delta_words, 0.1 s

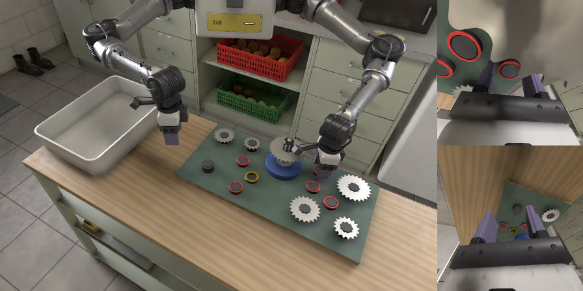R -131 622 647, 0 100 0, 2 0 100, 55. L 337 772 639, 0 100 0, 11 0 99, 53. Base. Camera 813, 0 72 69, 100 0 0

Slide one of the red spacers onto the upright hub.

R right 0 L right 0 close 24
